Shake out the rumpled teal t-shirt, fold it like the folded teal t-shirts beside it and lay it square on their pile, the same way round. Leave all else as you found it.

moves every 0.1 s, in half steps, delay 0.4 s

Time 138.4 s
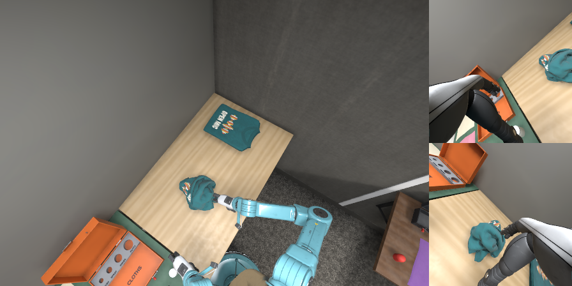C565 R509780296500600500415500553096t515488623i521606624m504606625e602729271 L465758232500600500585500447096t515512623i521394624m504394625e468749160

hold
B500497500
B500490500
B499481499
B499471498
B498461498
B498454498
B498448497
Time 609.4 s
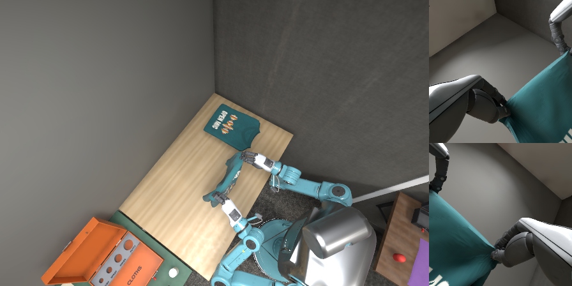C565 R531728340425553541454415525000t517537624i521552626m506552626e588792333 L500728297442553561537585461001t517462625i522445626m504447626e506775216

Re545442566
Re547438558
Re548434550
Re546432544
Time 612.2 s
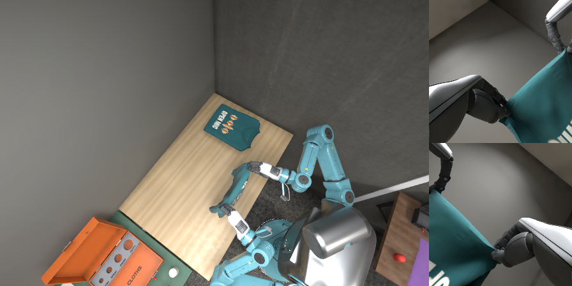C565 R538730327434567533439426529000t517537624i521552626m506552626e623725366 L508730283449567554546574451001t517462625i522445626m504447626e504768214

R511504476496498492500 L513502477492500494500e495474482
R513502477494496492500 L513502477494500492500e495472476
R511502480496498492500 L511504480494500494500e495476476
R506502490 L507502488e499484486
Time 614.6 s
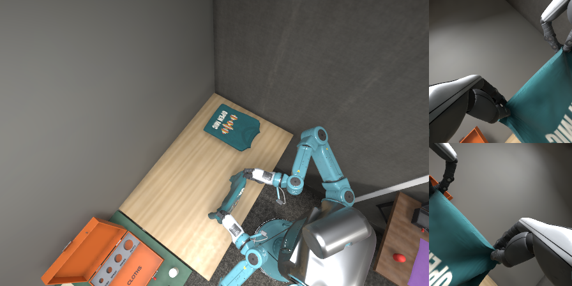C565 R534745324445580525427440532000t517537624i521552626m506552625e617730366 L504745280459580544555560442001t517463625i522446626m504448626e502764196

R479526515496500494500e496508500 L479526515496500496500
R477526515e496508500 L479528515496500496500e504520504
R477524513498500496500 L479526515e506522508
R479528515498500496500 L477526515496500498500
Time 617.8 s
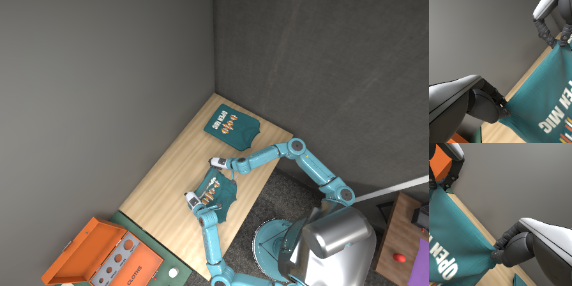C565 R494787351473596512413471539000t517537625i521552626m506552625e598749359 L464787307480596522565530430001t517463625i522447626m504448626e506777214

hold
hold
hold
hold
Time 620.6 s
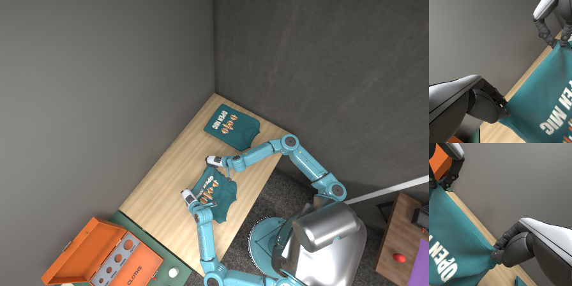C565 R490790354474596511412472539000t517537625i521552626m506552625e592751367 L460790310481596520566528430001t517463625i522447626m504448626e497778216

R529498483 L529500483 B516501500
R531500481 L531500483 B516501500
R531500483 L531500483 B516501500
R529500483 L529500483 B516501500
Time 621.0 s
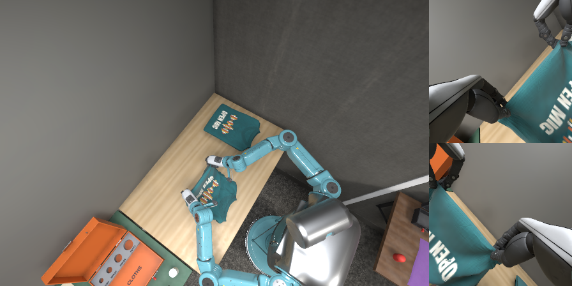C565 R490790353475596511412472539000t517537625i521552626m506552625e590750372 L460790309481596520566528430001t517463625i522447626m504448626e492780215

R529500483 L529500485 B516501501
R529500483 L529500485 B515501501
R527500483e510492504 L527500485 B515501500
R527500485e510492504 L525500485 B514501500
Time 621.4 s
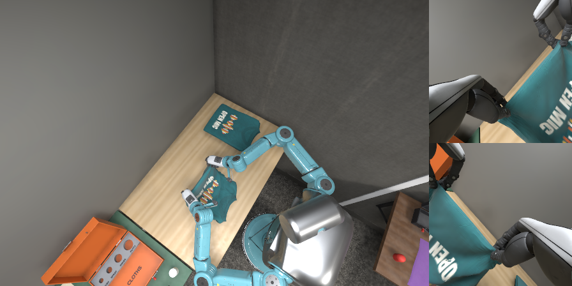C565 R490790353475596512412472539000t517537625i521552626m506552625e586750378 L461790309481596520566528430001t517463625i522447626m504448626e486781216

R525500487e510496504 L525500485 B513501500
R525500487e510498504 L525498487 B513501500
R523498487 L523498487 B512501500
R521500489 L519502489 B511500501
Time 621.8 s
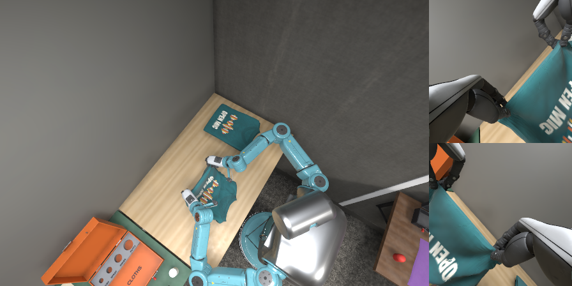C565 R490790353475596512412472539000t517537625i521552626m506552625e583749383 L461790309481596520566528430001t517463625i522447626m504448626e480782217

R519500489 L517500489 B510500501
R516500491 L516500491 B509501500
R512500493 L514500493 B507501500
R510500492 L512500495 B506500500
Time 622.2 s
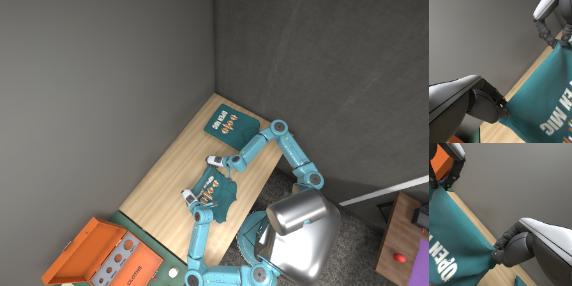C565 R490790353475596511412472539000t517537625i521552626m506552625e579749388 L461790309481596520566528430001t517463625i522447626m504448626e474783218

R510500494500502500500 L510498494 B505500500
R508500498 L506500496 B503500500
L502500498 B502500500
R502498498
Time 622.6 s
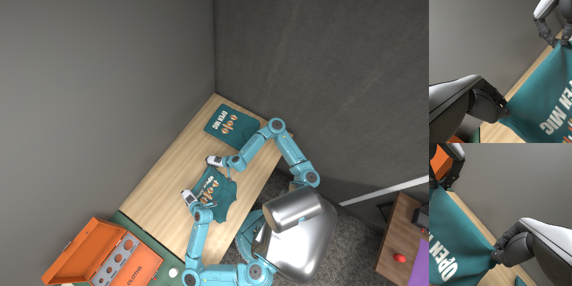C565 R490790353475596511412472538000t517537625i521552626m506552625e578749390 L460790309481596520566528430001t517463625i522447626m504448626e472783218

L502500500
hold
hold
hold
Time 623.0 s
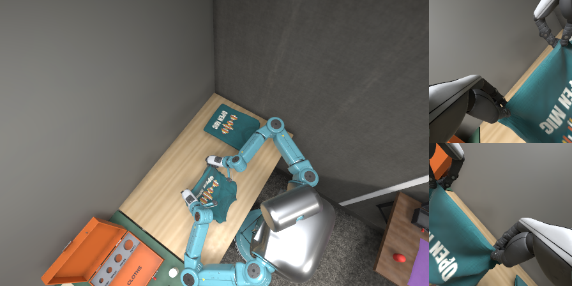C565 R490790353475596512412472539000t517537625i521552626m506552625e576749391 L460790309481596520566528430001t517463625i522447626m504448626e471783219

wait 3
R490510508 L490510508
R479520513 L479520515
R475524517498500498500 L475524517498500498500
R475522517 L475522517
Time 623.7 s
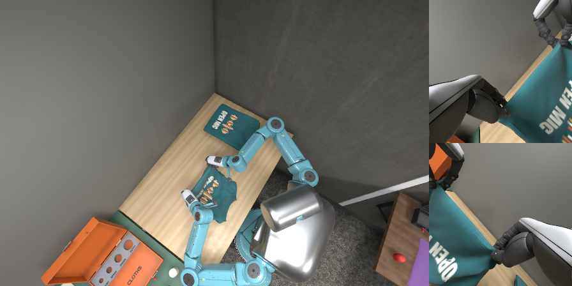C565 R490789353475596512412472539000t517537625i521552626m506552625e576749391 L461790309481596520566528430001t517463625i522447626m504448626e471783219

R475522517500500498500 L475522517498500498500
R475524517500500498500 L475524517
R475524517 L475524517
R475524517498500498500 L475524517498500500500
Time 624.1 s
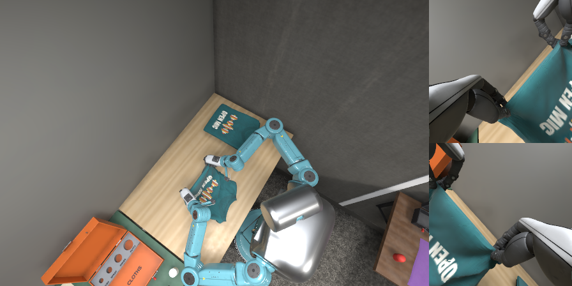C565 R487793356475596511412473539000t517537625i521552626m506552625e575751390 L457793312482596520566527430001t517463625i522447626m504448626e471785219

R475524517 L475522517
R475522517 L475522517500500498500
R477522517e488506493 L475522517500500498500
R477524517500500498500e488504493 L475522517
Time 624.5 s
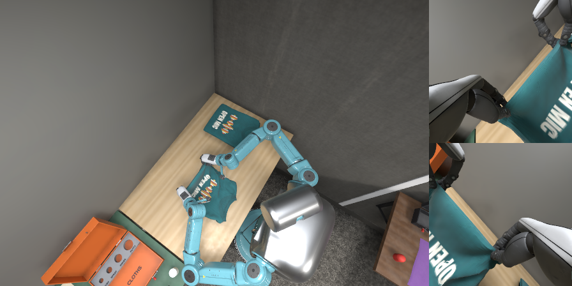C565 R482798359477597511412474540000t517537625i521552626m506552625e573754389 L452798315483597519566526430001t517463625i521447626m504448626e472786221

R475522517e488508493 L475522517498500500500
R475524517498500498500e486512491 L475524517
R475522517e486510491 L475522517498500498500
R475522517 L475522515
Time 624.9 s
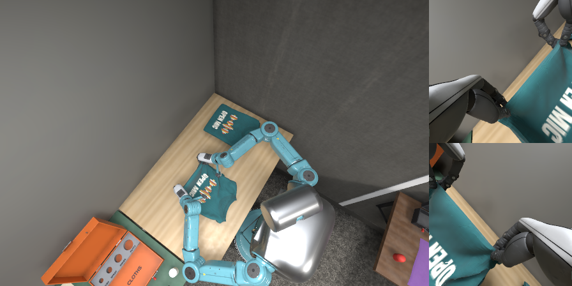C565 R476803363478597510411476540000t517537625i521552626m506552625e571756388 L447803319484597518567524429001t517463625i521447626m504448626e473787224

R477524517 L477522515
R477524515500500500500 L479524515
R479524515 L479526515
R479526515 L477526515
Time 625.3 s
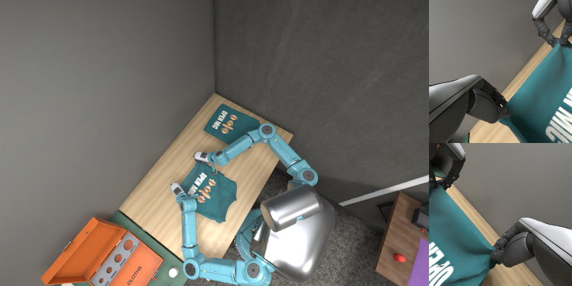C565 R471808366479597509411477540000t517537625i521552626m506551625e568758386 L441808323485597516567523429001t517464625i521447626m504448626e473788227

R477524515 L477524515
R477524515500500498500 L477524515
R477524515 L479524515
R479524515 L479524515498500498500
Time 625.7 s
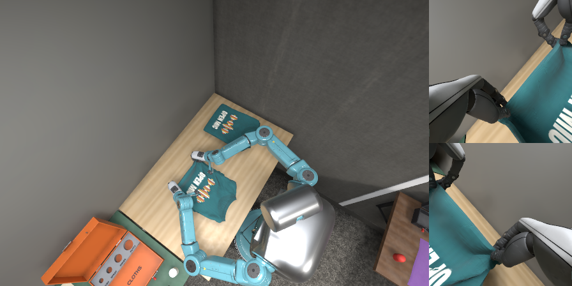C565 R466813370480597509411478540000t517537625i521552626m506551625e565761384 L436813326485598516567522429001t517464625i521447626m504448626e474789231

R479524515 L479524515
R477526515 L477524515
R477524515498500500500 L477526515
R479524515 L477524515
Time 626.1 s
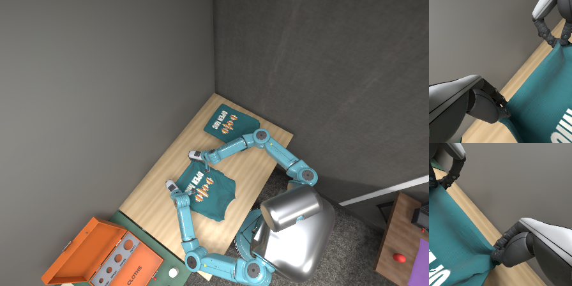C565 R461819373481598509411479540000t517537625i521552626m506551625e561765380 L431819329485598516567522429001t517464625i521447626m504448626e475789236

R479524515 L479524515
R477526515 L479524515
R477526515e477508475 L479526515
R481528513 L479528513
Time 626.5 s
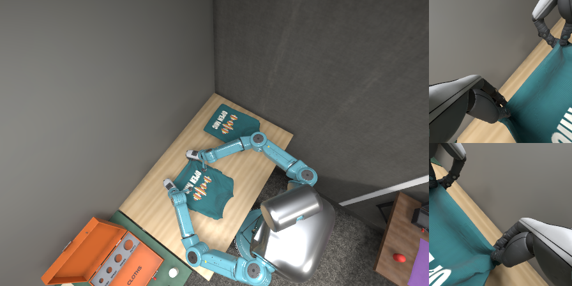C565 R457824376481598509411479540000t517537625i521552626m506551625e558767378 L427824332486598515567521429001t517464625i521447626m504448626e476789240

R481528513 L481530513
R483528513 L483526511
R488516509 L488516507
hold
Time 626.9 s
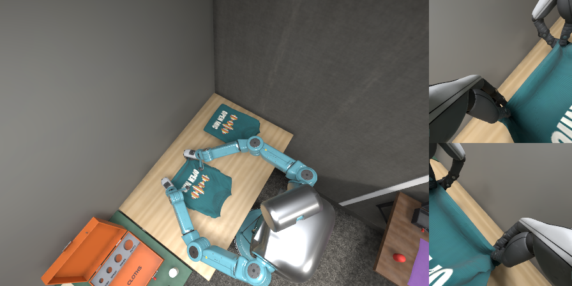C565 R451830380481598508411479540000t517537625i521552626m506552625e553770371 L422830336486598515567521429001t517464625i521447626m504448626e477789247

L500500500
hold
hold
hold
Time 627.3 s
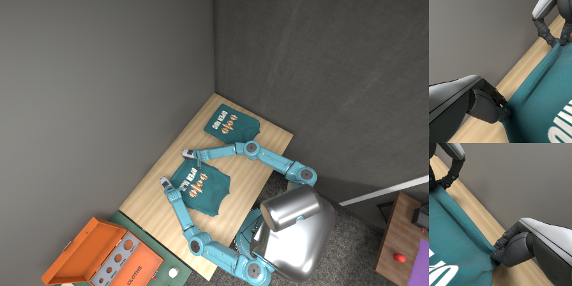C565 R449835382481598508411479540000t517537625i521552626m506552625e550773367 L419835338486598515567521429001t517463625i521447626m504448626e479788251

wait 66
Rt504540479i497472485m499487493 Lt504459477i497528485m501513492
Rt502525489i499487493m499498497 Lt502475488i498514492m501503496
Rt499498498i500511500m498514500 Lt499502498i500490499m499486499
Rt498483500i500522500m496522500 Lt498518500i501477500m498477500
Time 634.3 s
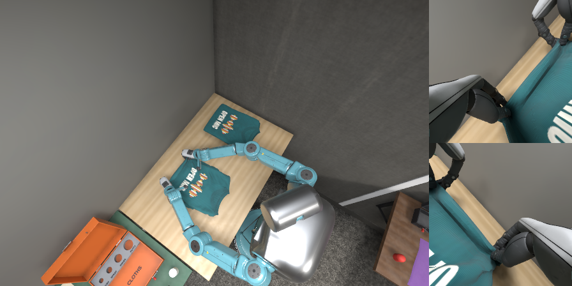C565 R448835382481598508411479540000t517537625i521552626m506552625e550773367 L419835338486598515567521429001t517463625i521447626m504448626e479788251

Rt497478500i499522499m498521500 Lt499521500i501478500m499479501
Rt498480501i499517499m499513500
Rt499492500i499506499m500504500 Lt500506500i500496500m500496500
Rt500499500i500501500 Li500501500
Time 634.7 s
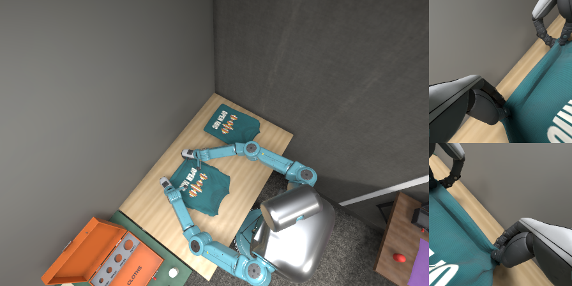C565 R448835382481598508411479540006t517537623i522557626m505560625e550773367 L419835338486598515567521429008t516464624i520441625m505441624e479788251

Ri500498500m500499500 Lt500499500m500501500
hold
hold
hold
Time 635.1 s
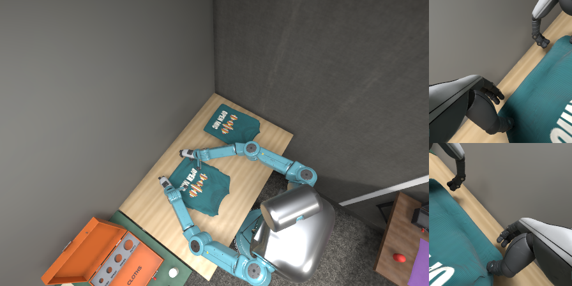C565 R448835382481598508411479540044t515517624i521577625m504576625e550773367 L419835338486598515567521429043t515482624i521424625m504424625e479788251

hold
R500478500 L500478502
R498456500 L498458502
R498446502 L498446500
R502450500500500498500 L500450498e486476491
R514460491498498494500 L512460491494500496500
R529470479495496488500 L529470479490498492500
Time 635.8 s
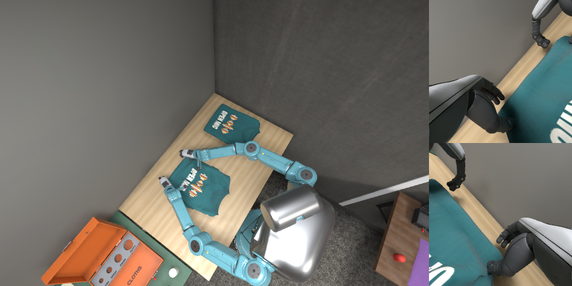C565 R448833382481598508411479540042t515518624i521575625m504575625e550772368 L419833338486598515567521429042t515482624i521425625m504425625e479787251

R537478476493496486500 L537476474488496489500
R537476474495498486500 L539476474489496487500
R537476472495498486500e515470521 L539476476489498487500
R535478476495496486500 L535478478488498489500
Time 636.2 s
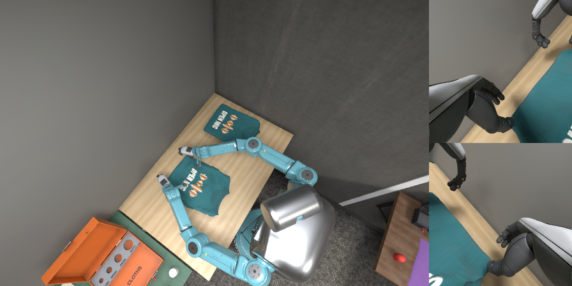C565 R449823381482598508410481540042t515518624i521575625m504575625e552766371 L420823337487598514567519428042t515482624i521425625m504425625e476783249

R523488485494498490500 L521488485492498494500
hold
hold
L500500500
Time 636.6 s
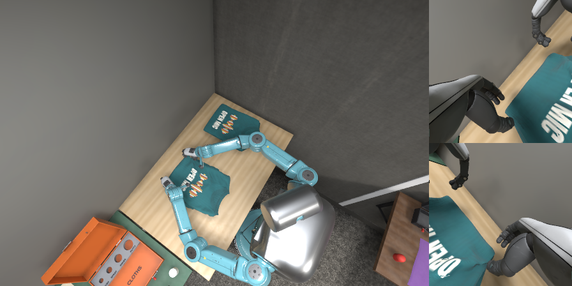C565 R458817375492600504408491538042t515518624i521575625m504575625e555761376 L428818331495600506570508429042t515482624i521425625m504425625e474782244

hold
L500502500
R498514500e502548502 L498514502e506526508
R498532500e502600502 L500532502500500498500e509560514
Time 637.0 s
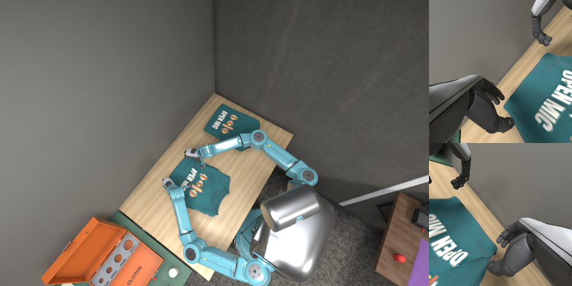C565 R461816373497600501407497538042t515518624i521575625m504575625e556759377 L431816329497600502571504429042t515482624i521425625m504425625e473782243

R500550502500500498500e502624502 L500548502e509580516
R500546504e498620498 L498546500e507582516
R500534500e496608492 L500534500e507574516
R502516500e495584484 L500516498500500502500e511552517
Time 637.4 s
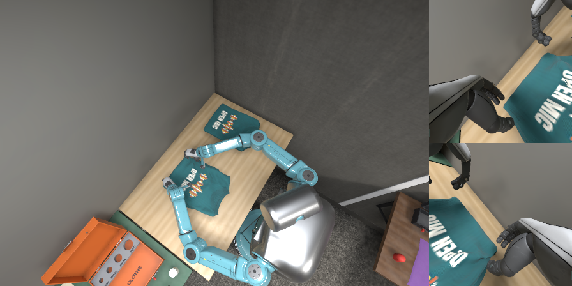C565 R461816373496600501407496537042t515518624i521575625m504575625e556763377 L431817329497600503571504429042t515482624i521425625m504425625e474784244

Re497548482 L502500500e511524513
R502496498 L502496498
R500500498
hold
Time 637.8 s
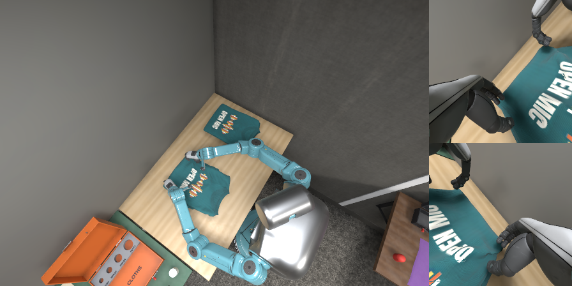C565 R461826373497600501407497537042t515518624i521575625m504575625e556788377 L431826330498600503571503429042t515482624i521425625m504425625e476801247

hold
R475508513500514500500t500502500 L477508517500504500500t500498500i500502500m500501500
R451514528500528500500t501511498i500494499m500496499 L456514534498508498500t500491499i500506499m500503499
R438518533498532500500t500502500i500499500m500499500 L446518544498510498500t500497500i500502500m500501500
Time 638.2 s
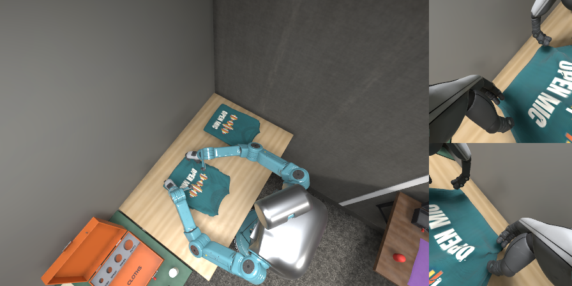C565 R461826373497600501407497537042t515518624i521575625m504575625e556794375 L431826329497600503571504429042t515482624i521425625m504425625e477804248

R444516531500530500500t501511498i500493499m500495499 L450516540498508500500t500501500i500499500
R467508518500520500500t500496501i500502501m500500501 L471510525500506500500
Li500499500
R498500502 L498500502
